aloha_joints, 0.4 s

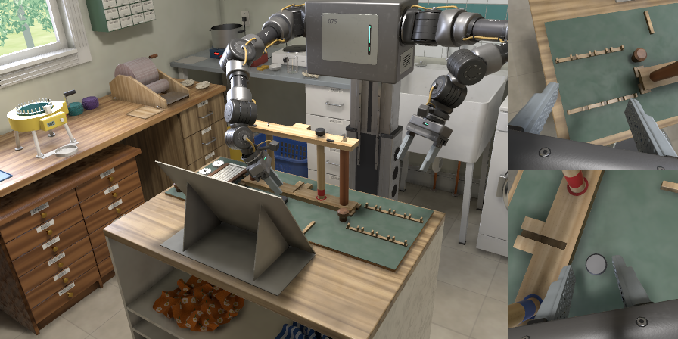R joints 86 2 -130 54 -33 46 -140, 582 -21 73, -28 46 -85, 86 51 0, 44. L joints 108 73 -122 128 -46 -19 -67, 480 370 210, 48 -22 -85, -41 -91 0, 78. Torso joints 881. Base. Camera 1664 754 826, -69 -56 -46, -59 80 -8
[1.891, 1.273, -2.127, 2.236, -0.798, -0.324, -1.175, 0.70, 1.495, 0.039, -2.264, 0.934, -0.574, 0.801, -2.449, 0.40, 0.881, 0.000, 0.000, 0.000]

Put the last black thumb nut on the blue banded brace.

[1.891, 1.272, -2.127, 2.236, -0.798, -0.325, -1.175, 0.70, 1.408, -0.011, -2.296, 0.837, -0.534, 0.793, -2.461, 0.40, 0.881, 0.000, 0.000, 0.000]
